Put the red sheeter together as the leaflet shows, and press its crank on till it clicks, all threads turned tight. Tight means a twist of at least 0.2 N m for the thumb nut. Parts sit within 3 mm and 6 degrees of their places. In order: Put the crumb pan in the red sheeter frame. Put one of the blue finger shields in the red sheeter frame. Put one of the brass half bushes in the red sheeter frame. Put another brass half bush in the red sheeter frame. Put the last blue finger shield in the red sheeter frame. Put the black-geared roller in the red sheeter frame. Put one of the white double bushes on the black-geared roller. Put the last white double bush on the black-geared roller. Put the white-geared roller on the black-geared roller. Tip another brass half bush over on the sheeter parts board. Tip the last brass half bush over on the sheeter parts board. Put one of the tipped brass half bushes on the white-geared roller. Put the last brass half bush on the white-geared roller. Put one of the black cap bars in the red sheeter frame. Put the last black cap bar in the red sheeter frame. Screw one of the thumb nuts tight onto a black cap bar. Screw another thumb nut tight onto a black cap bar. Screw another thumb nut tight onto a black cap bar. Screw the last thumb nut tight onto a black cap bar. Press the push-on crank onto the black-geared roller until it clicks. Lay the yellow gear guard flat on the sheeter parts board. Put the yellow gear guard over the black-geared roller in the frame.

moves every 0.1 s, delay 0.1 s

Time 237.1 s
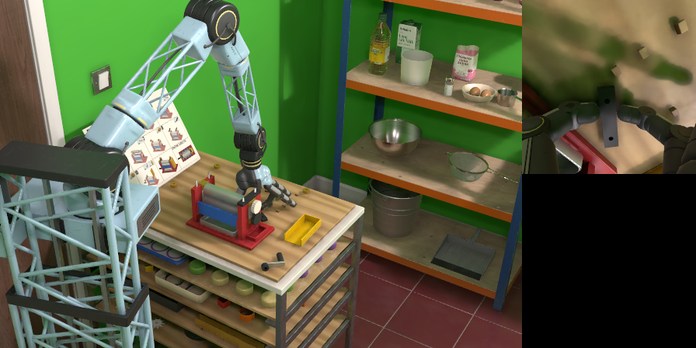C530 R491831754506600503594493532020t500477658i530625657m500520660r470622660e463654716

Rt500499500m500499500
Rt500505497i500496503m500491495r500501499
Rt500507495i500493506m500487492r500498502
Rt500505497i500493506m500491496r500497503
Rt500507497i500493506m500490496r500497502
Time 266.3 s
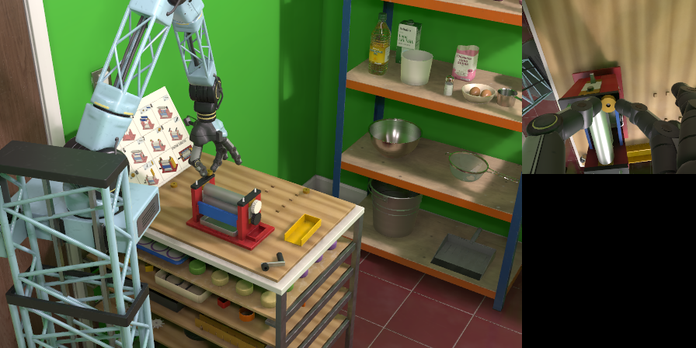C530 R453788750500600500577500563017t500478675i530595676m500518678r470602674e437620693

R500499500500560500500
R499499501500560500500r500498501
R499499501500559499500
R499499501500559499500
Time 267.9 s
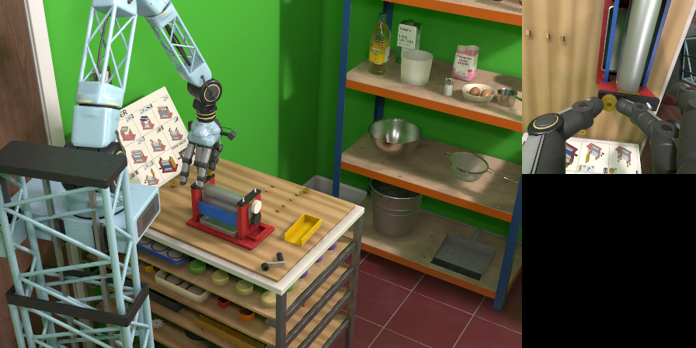C530 R453788750500600500453500412017t500480675i530595676m500520678r470599675e407621710

Rt500504499m500490497
R500499500499497500500t500501500m500499500r500501500
R500499500499492500500t500499500m500501500r500501500
R500498500500483500500
R500498499500470500500t500499500m500500499
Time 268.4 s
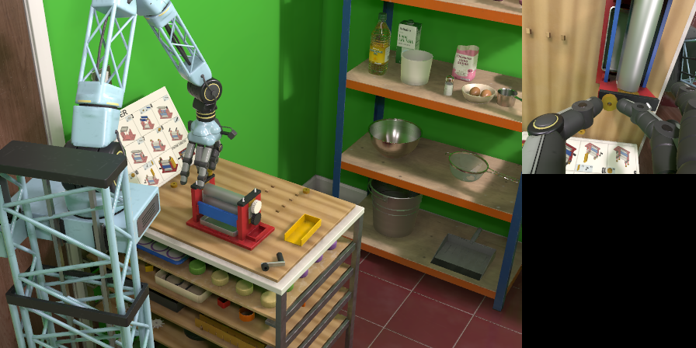C530 R453788750500600500457500410019t500479675i530595676m500522679r470600675e407621710

R501498499500456500500t500498500m500500499
R500499499500446500500t500495500m500504500
R500500500500442501500m500504500
R500500500500442501500t500497500i500504498m500504500r500503498
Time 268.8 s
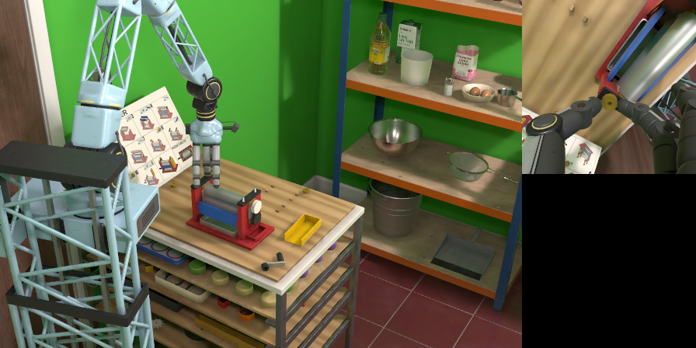C530 R453787750501600500511500401023t500477675i530595676m500523678r470599675e412619706

R501500500500443500500i500516491m500502500r500513492
R501500500500443500500t500498501i500517491r500519487e523499486
R500500500500442500500i500516490r500518487
R501500500500442501500i500514490r500513490
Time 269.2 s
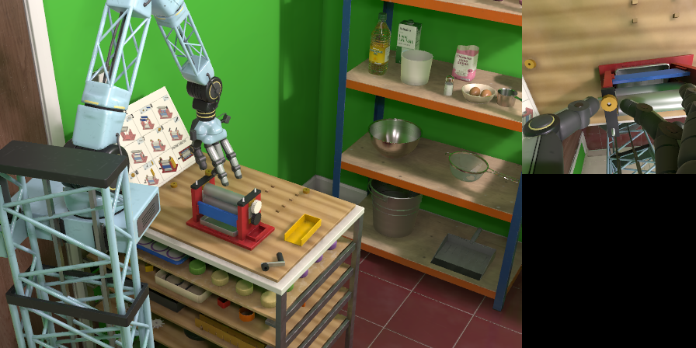C530 R453787750501600500580499439029t500474675i530608670m500526678r470610668e421618701

R500500500500442501500i500510492r500508494
R500500500500443501500i500509493r500505496
R500500500500443500500i500504496
R500500500500443500500e524502486
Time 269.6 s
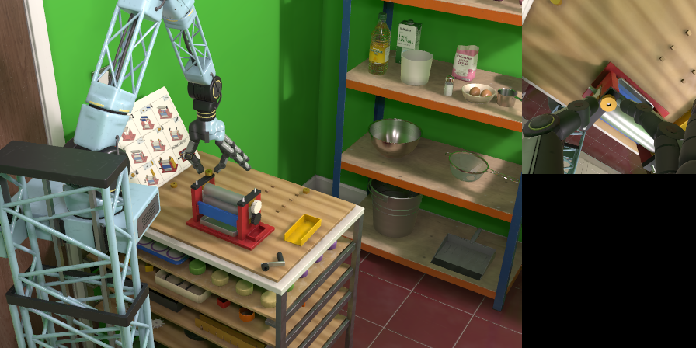C530 R453787751500600500599500517030t500473676i530621660m500526678r470624658e429618696

R499500500500442501500i500502498
R500500500500442501500
R501500500500443501500
R500500500500443500500
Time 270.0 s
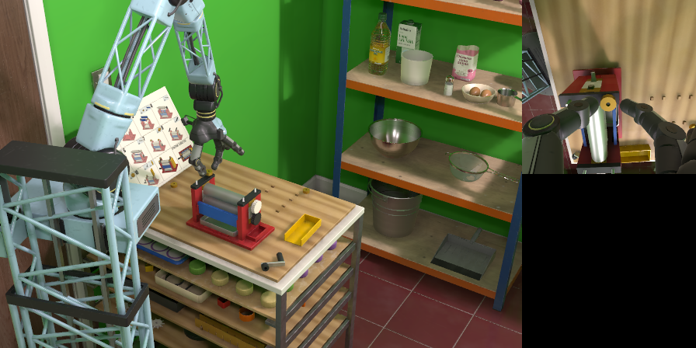C530 R453787751500600500555500583030t500473676i530624657m500526678r470625657e439620691

R500500500500443500500
R499500499500444501500e526508485
R500500499500445501500
R500500500500445501500
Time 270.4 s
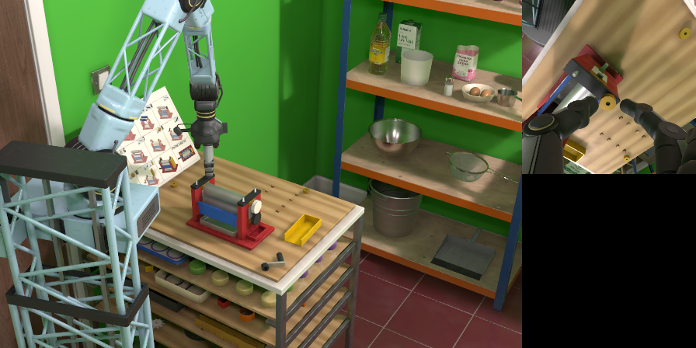C530 R453787751500600500479500598030t500473676i530625657m500526678r470625657e448622686

R500501500500446500500
R499500500500447500500e526512486
R500500499500447500500
R501500499500447501500
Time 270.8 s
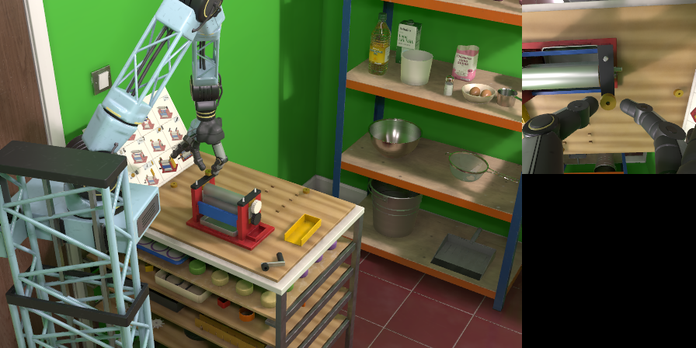C530 R453787751500600500417500556030t500473676i530625657m500526678r470625657e458626680

R500501500500447501500
R499501500500448500500
R500500500500449500500e524516487
R500500500500456500500
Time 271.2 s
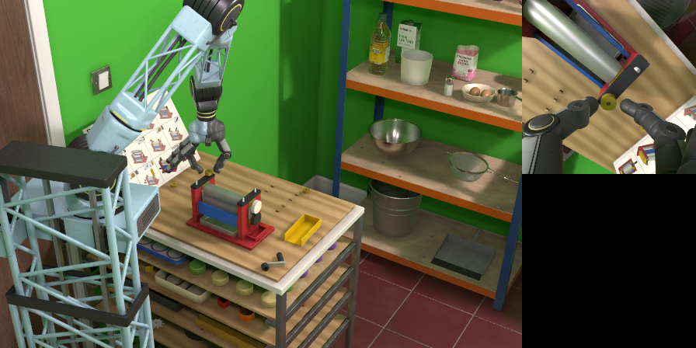C530 R453787750500600500401500485030t500473676i530625657m500526678r470625657e468632675

R500500500500474500500
R499500500500491500500
R499500500500499500500
R500500500
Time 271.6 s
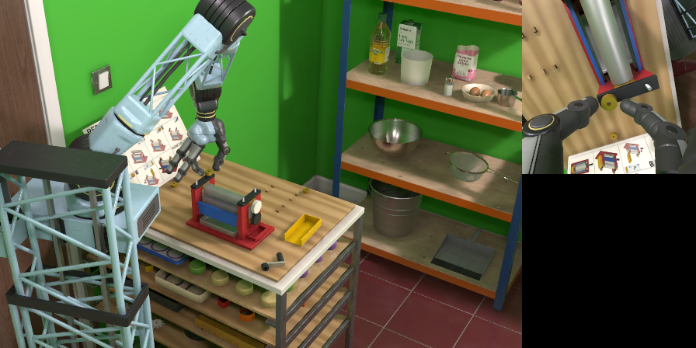C530 R453787750500600500416500446030t500473676i530625657m500526678r470625657e474635672

Rt500501500m500499500
R500501500500501500500t500504500m500495500
R500503500500502500500t500505500m500494500
R500503500500504500500t500505500m500494500
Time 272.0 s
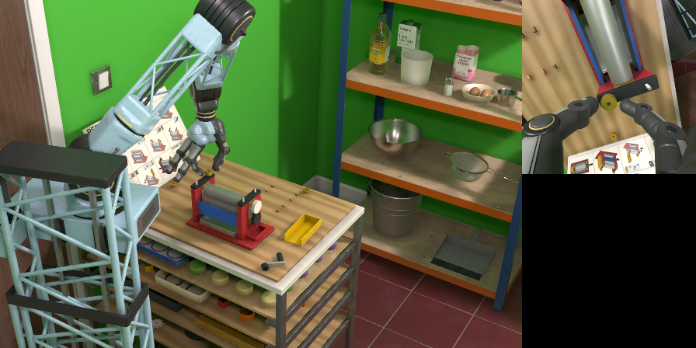C530 R453787750500600500416500446028t500474676i530625657m500525678r470625657e474636672

R500502500500506500500t500502500m500497499
R500500500500515500500t500505498i500497503m500492497r500498502
R500500500500525500500t500508497i500493506m500485494r500494505e490493506
R500500500500537500500t500511496i500493506m500483493r500493506
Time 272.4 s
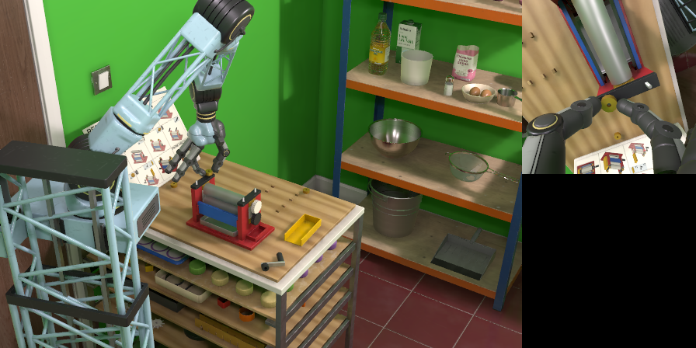C530 R453788750500600500410500456020t500477676i530624657m500521678r470624657e473635673

R500500500500546500500i500492506r500492506
R500499500500551500500i500492506r500492506e476486513
R500499501500553500500i500492506m500484494r500492506
R500499501500554500500i500492505r500492505
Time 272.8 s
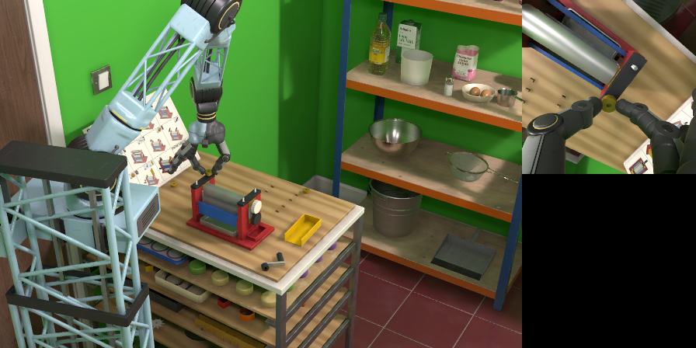C530 R453788750500600500401500514018t500478675i530615665m500519677r470615665e465630677

R500499501500554499500i500492505r500492505e475488514
R500499501500554499500i500492505r500492505
R500500500500555500500i500492505r500492505
R500500500500556500500
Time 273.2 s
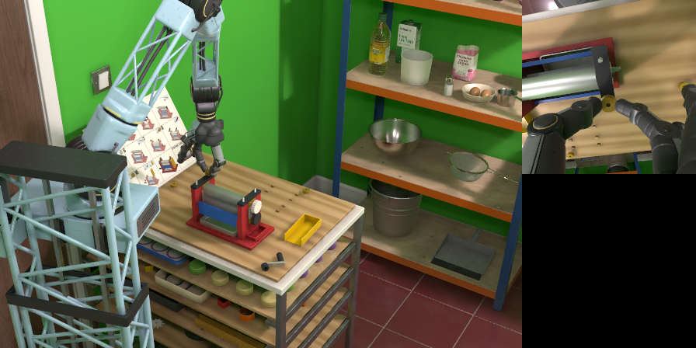C530 R453788750500600500438500578017t500478675i530605671m500519677r470606671e455625683

R500499501500557500500
R500499501500557500500
R500499500500557500500
R500500500500556499500e479495512
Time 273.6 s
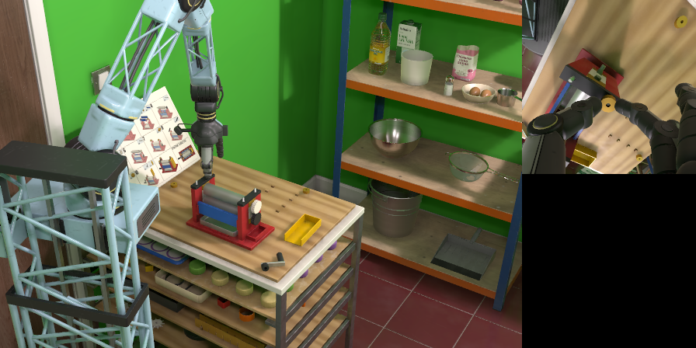C530 R453788751500600500512500599017t500478675i530600675m500518677r470600674e445622689

R500500500500557499500
R500499500500558500500
R500499500500559500500
R500500500500560499500
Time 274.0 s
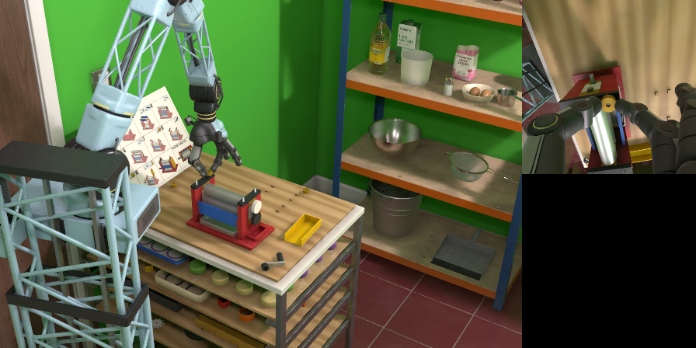C530 R453788750500600500580500560017t500478675i530600675m500519677r470600675e436620693

R500500500500560499500
R500499500500559499500
R500499500500559500500
R500500500500559500500e479500512
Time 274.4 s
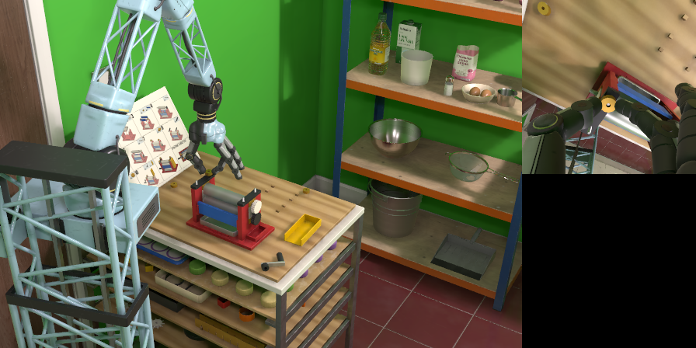C530 R453788750500600500598500480017t500478675i530600675m500519677r470600675e426619699

R499500500500559500500t500511496m500485495r500499500
R499500500499559499500
R499500501499560499500e477502514
R499500500499560500500m500484494r500497501
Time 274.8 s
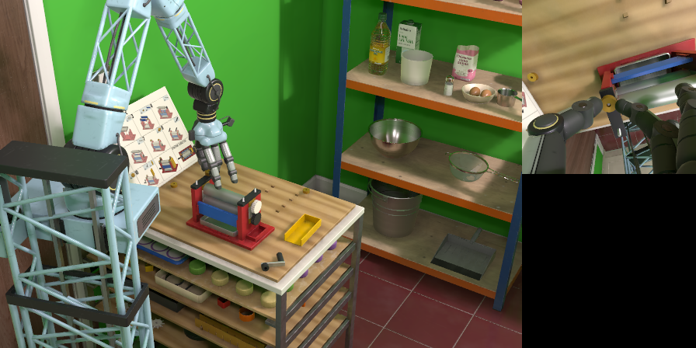C530 R453788750500600500551500414017t500479675i530600675m500519678r470599675e417619704

R500500500500559500500
R499501500500557500500
R499501500500543499500t500508497m500485494r500498501
R499501500500521500500
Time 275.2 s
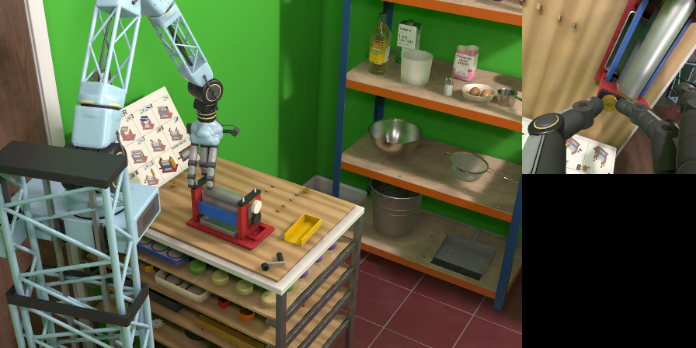C530 R453788750500600500471500404016t500480675i530600675m500520678r470596676e409620709

Rm500486495
R499500501t500507498
hold
Rt500505498m500490496
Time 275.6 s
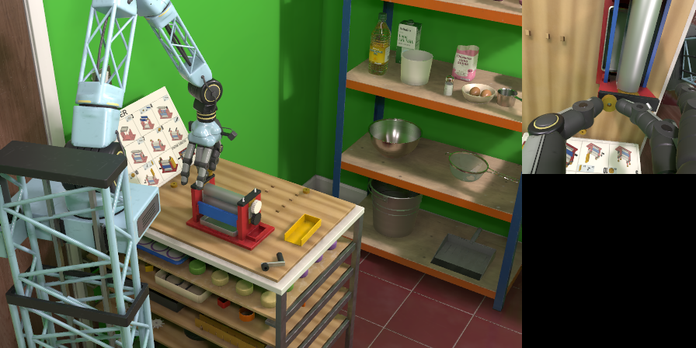C530 R453788750500600500453500412017t500480675i530600675m500520678r470595676e406621710

R499500500499498500500t500501499m500497499
R499500500499495500500t500499500m500501500
R499499500500486500500
R500499500500475500500t500499500m500501500
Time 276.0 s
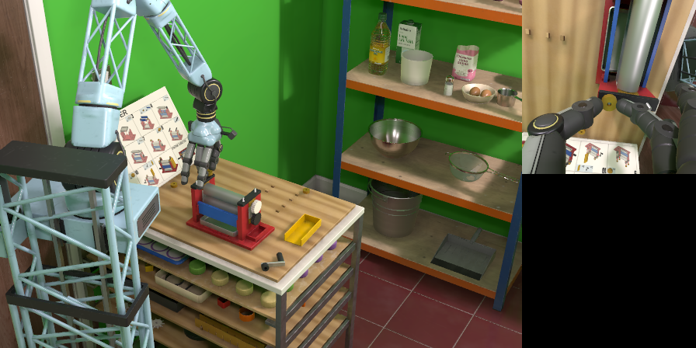C530 R453788750500600500455500410018t500479675i530600675m500521678r470595676e406621710

R501498499500460500500t500499500
R501499499500449500500t500496500m500503500
R501499499500443500500t500495500m500504500
R501499500500442501500t500497500e525497485
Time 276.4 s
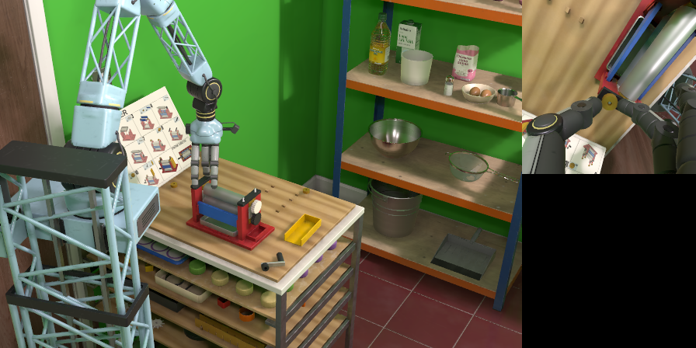C530 R453788750501600500504500400022t500477675i530600675m500523679r470595676e411619707

R500500500500442501500t500498500i500512493r500515492
R501500500500442500500t500498500i500515491r500517491
R500500500500442500500t500498501i500513491r500520487
R500500500500442501500i500508494r500515489
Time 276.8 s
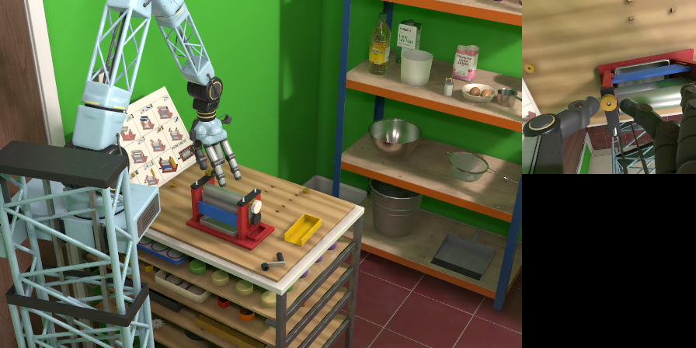C530 R453787750501600500576499435029t500474675i530609670m500526679r470606671e420618702

R500500500500443501500i500505496r500513490e525500486
R501500500500443501500i500507494
R500500500500443500500i500506495r500505496
R499500500500442500500
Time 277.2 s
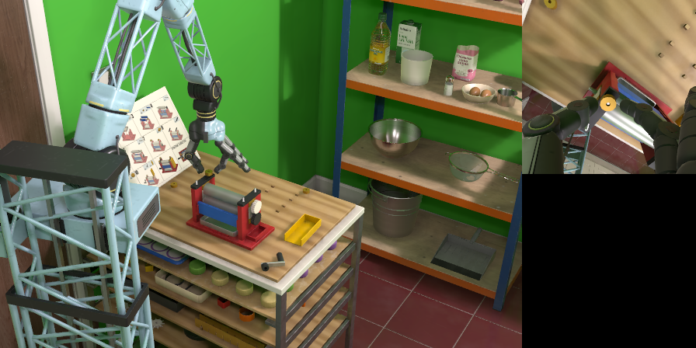C530 R453787750500600500599500510030t500472676i530614666m500526679r470623658e429618697

R499500500500442501500i500506496
R500500500500443501500e527504485
R501500500500443501500i500505496
R500500500500443501500i500507494
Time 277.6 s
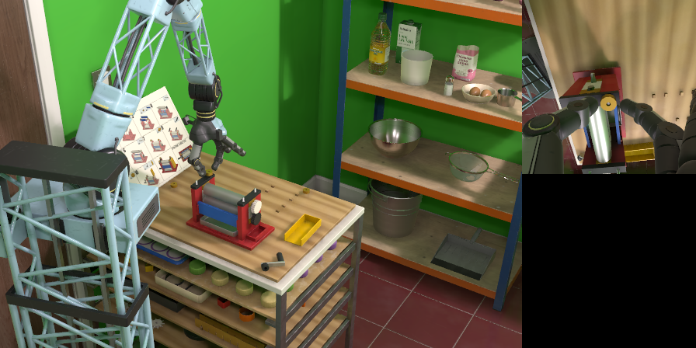C530 R453787751500600500561500579030t500472676i530618663m500526679r470625657e437619692

R500500500500443501500
R500500500500444500500
R500500500500445500500i500502498
R499500500500445500500e526509485
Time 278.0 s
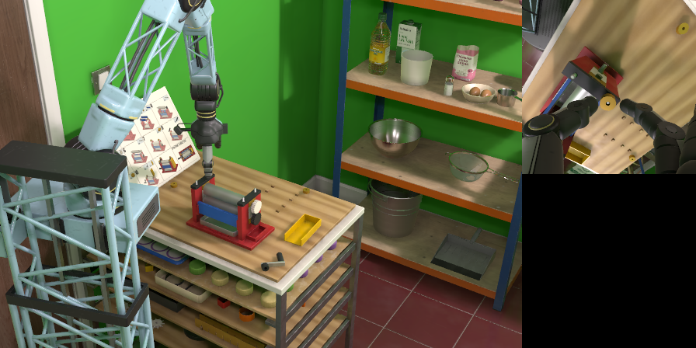C530 R453787751500600500485500599030t500472676i530623659m500526679r470625657e447622686

R499501499500445501500
R501501499500446501500i500503497
R500500499500447501500i500503497
R499500501500447500500
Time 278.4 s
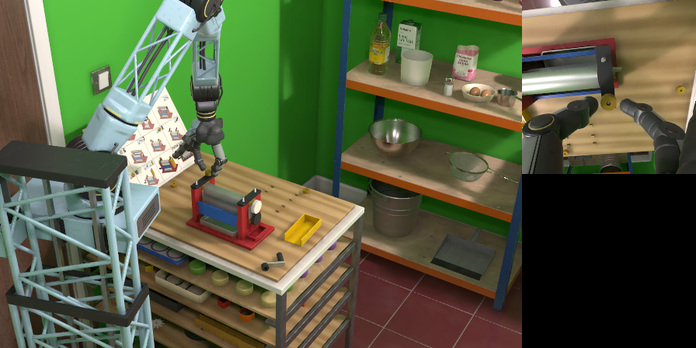C530 R453787750500600500420500560030t500472676i530623659m500526679r470625657e458626681

R500500500500447500500
R501500500500448500500e526516486
R500500499500449500500
R500501499500452500500
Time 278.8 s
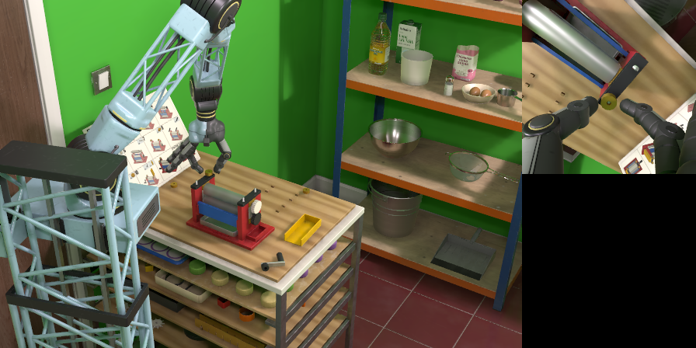C530 R453787751500600500400500490030t500472676i530622659m500526679r470625657e467631675

R500501500500468500500
R500500500500486500500
hold
hold
